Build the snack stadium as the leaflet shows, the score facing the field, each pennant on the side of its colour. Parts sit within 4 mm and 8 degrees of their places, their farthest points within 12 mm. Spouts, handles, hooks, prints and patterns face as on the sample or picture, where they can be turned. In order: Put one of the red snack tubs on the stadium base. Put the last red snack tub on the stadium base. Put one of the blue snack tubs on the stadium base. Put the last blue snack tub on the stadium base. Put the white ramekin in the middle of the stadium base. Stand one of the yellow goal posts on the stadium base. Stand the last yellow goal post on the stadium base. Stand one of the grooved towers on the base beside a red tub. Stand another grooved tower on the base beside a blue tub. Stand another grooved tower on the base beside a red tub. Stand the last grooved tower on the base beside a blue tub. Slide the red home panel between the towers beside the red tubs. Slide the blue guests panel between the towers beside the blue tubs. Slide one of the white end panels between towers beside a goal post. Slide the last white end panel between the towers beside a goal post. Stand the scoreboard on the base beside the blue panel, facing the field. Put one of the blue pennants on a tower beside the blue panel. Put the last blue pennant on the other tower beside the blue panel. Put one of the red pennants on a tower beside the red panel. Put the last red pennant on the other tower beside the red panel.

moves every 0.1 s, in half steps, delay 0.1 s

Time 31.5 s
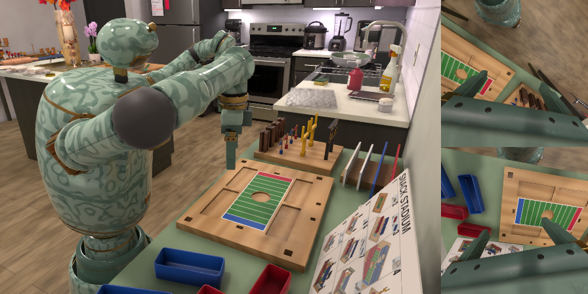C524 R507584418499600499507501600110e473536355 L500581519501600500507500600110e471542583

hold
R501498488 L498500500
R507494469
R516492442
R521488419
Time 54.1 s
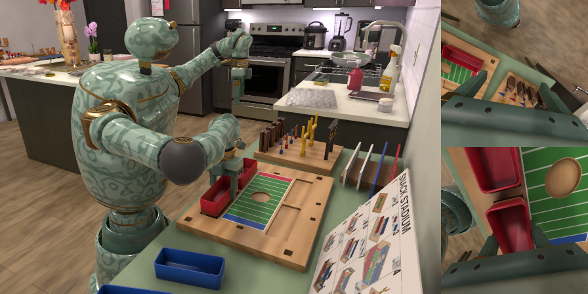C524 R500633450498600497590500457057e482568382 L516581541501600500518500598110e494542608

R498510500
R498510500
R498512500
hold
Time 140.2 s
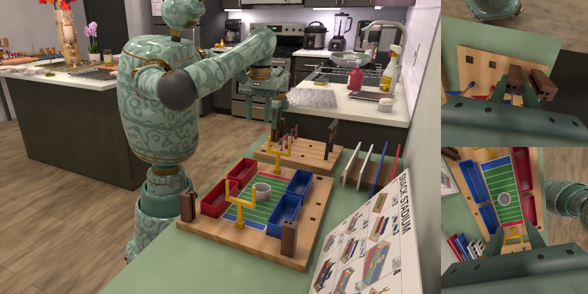C524 R527577466500600500410500543046e475541419 L559618565501600500549499587030e537566633

L498466500
L492450492
L483446476
L464462442500498500500
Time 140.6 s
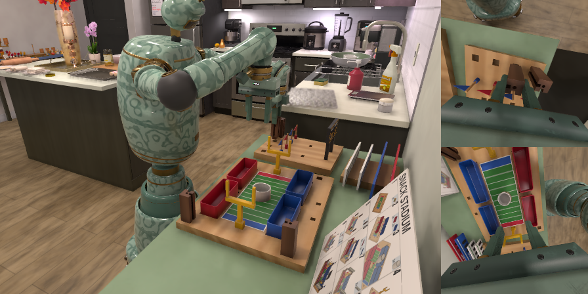C524 R527577466500600500410500543046e475541419 L558610564501600500549499587030e538562633

L446484415500496502500
L437492401500496502500
L436494397500496502500e515490403
L435494399500496500500e507494399
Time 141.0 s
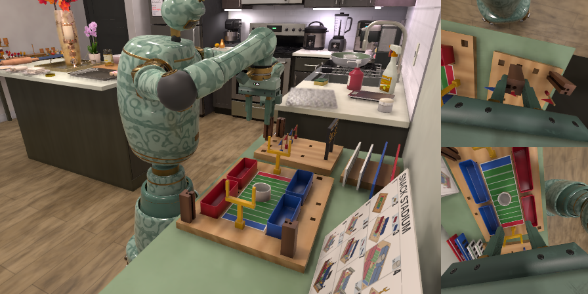C524 R527577466500600500410500544046e475541419 L547606545501600501547499589030e542556619

L435496399500496500500e499492397
L435494399498496500500e491488397
L438496403498496500500e485492404
L449508420
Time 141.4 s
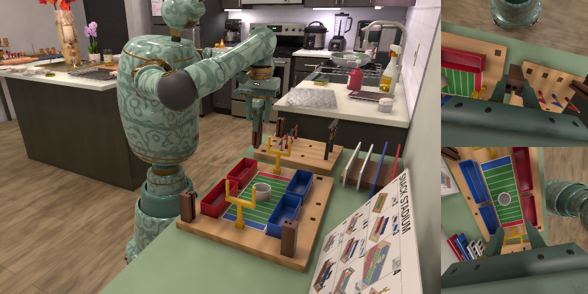C524 R527577466500600500410500543046e475541419 L533605523501600501544499590030e542553596

L461524439498498501500
L479534466
L491536488
L498522500
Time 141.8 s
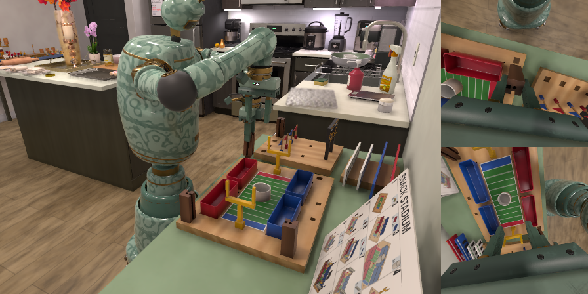C524 R527577466500600500410500543046e475541419 L526611512500600501542500591030e538556582

L500508500
hold
hold
L492500508500500498500
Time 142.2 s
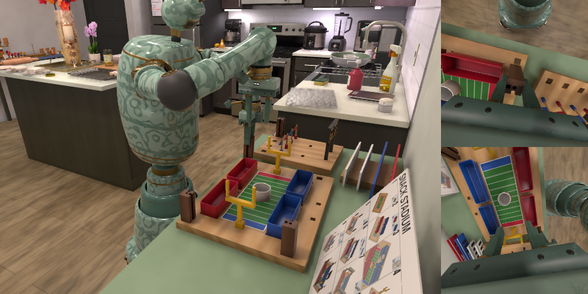C524 R527577466500600500410500543046e475541419 L526613512500600500542500591030e538558582

L482500514501502496500
L480500516501502496500
L482500514
L490500508500500498500
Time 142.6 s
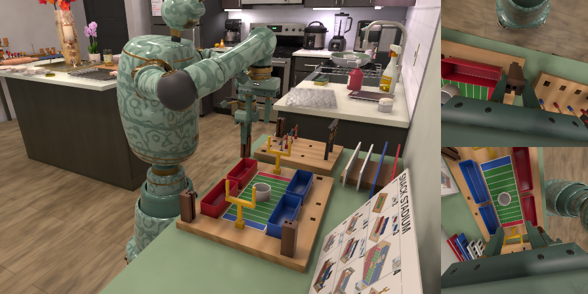C524 R527577466500600500410500543046e475541419 L523613514502600500543499590030e539557583

hold
hold
hold
hold
L500504500500500502500
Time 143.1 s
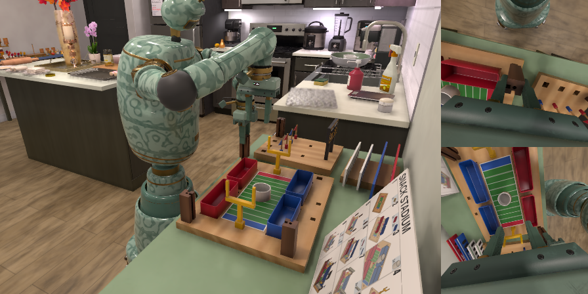C524 R527577466500600500410500544046e475541419 L522613515503600501543498590030e539557584

L498510500
L498512501
L498510501
L500510500e498516501
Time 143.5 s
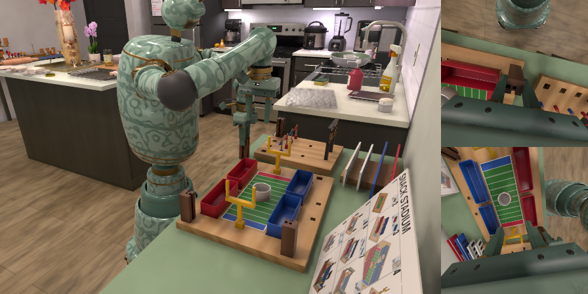C524 R527577466500600500410500543046e475541419 L522616515502600501543499590030e539558584

L500512500
L500518500
L500524502
L500526502
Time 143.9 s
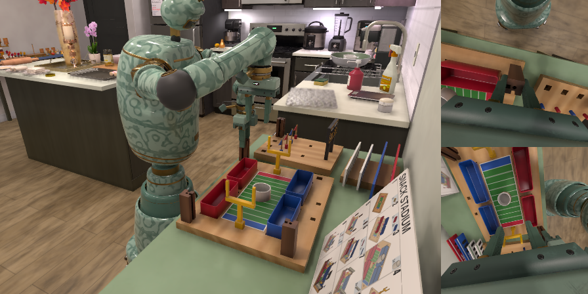C524 R527577466500600500410500543046e475541419 L522618515502600500543499590030e538561584

L500524500
L500520502
hold
L500520502502498500500
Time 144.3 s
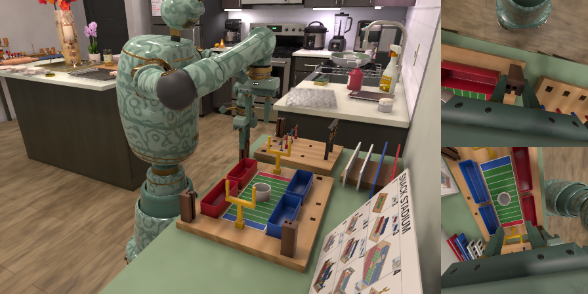C524 R527577466500600500410500543046e475541419 L522619515502600500544499590030e538562584

hold
L500518502
L500510502
L500502502502500500515
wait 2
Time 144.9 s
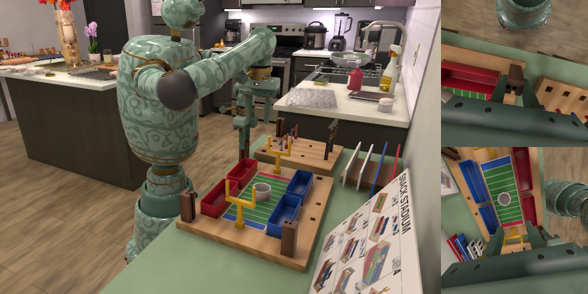C524 R527577466500600500410500544046e475541419 L522619515502600500544499590040e538562584

L498498500
L498494500
L500480500
L500464500
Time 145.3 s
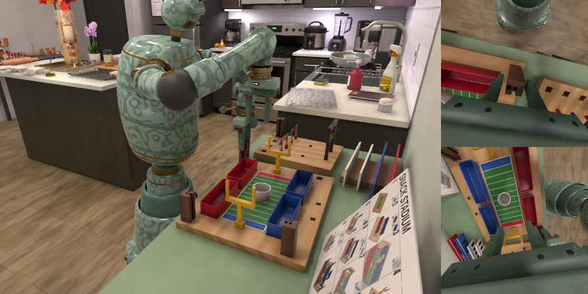C524 R527577466500600500410500543046e475541419 L522619515502600501543499590045e538562584

L500450502
L503444507500500500503
L523452534e512472536
L545464562e519486568
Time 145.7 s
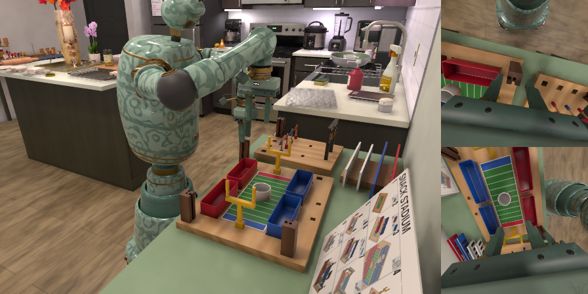C524 R527577466500600500410500543046e475541419 L522609515502600500543499590048e539554585

L559480584500502502500e518496588
L563486593e512500597
L564490595502504500500e505502600
L566490596502504500500e498504596
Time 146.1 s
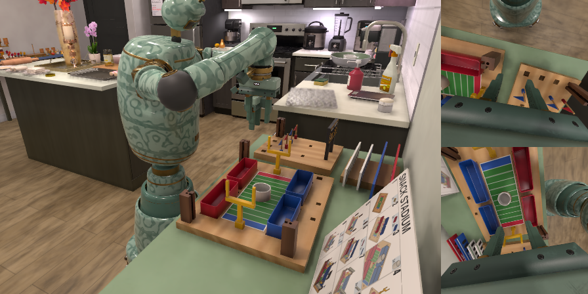C524 R527577466500600500410500543046e475541419 L534604531501600500544500590048e543552602

L566492594e492506595
L568492596500502500500e487506589
L564492593500504500500e482506584
L564492593e480504575
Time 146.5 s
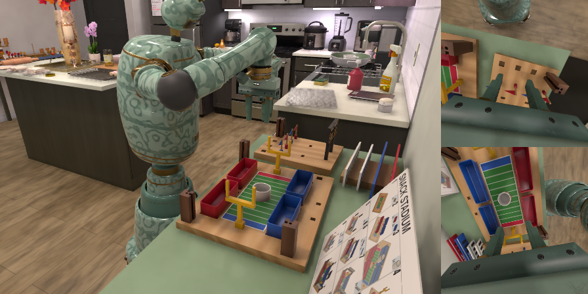C524 R527577466500600500410500544046e475541419 L548602552501600500546500589048e541554623

L564492593502502500500e478504567
L563496589502502500500
L549514571500502500500
L532536549
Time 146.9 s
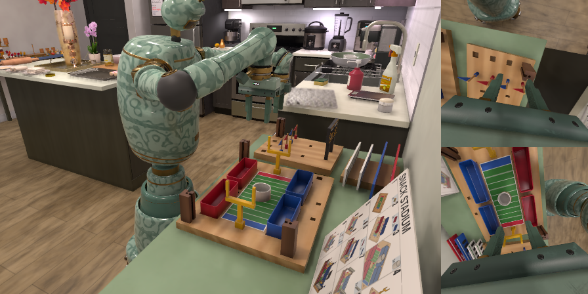C524 R527577466500600500410500543046e475541419 L562600572500600500548500588048e537555639

L517544524
L506538508
L500520500
L498506500
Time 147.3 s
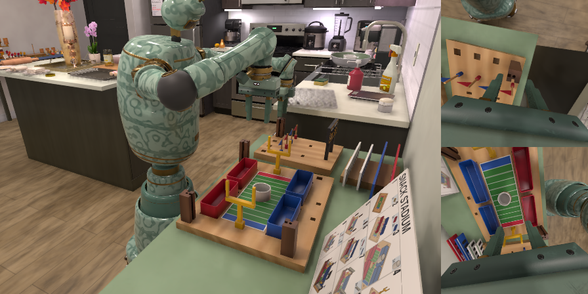C524 R527577466500600500410500544046e475541419 L567608579500600500549500587048e534560642

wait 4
L498498500
hold
L499498498
hold
